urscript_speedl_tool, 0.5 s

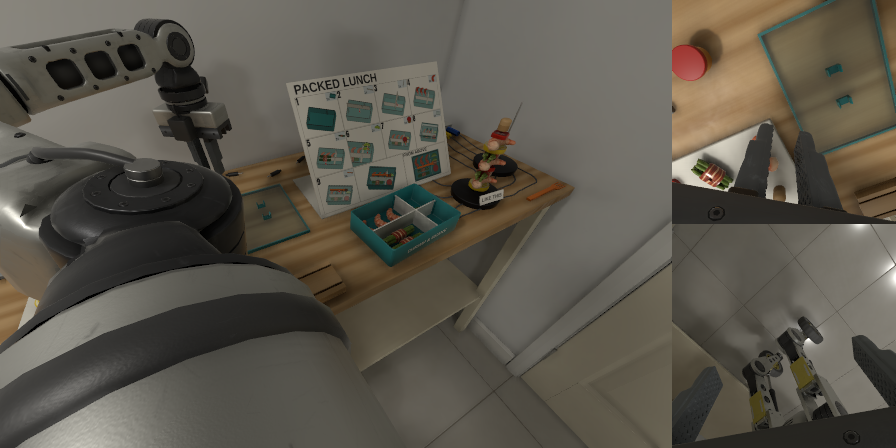R 391 158 -175, 0 100 0, 1 0 -100, 110. L -250 281 473, 2 100 0, 99 -2 -16, 20. Base. Head 59 43. Camera 426, 0 68 74, 100 0 0

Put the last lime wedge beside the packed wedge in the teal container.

speedl(in_tool([0.000, 0.000, 0.000, 0.00, 0.00, 0.00]), a=5) # right
rq_move(0) # right
speedl(in_tool([0.051, -0.285, 0.055, 0.20, -0.02, -0.55]), a=5) # left
rq_move(209) # left
set_base([0.000, 0.000, 0.000])
set_head([0.00, 0.00])
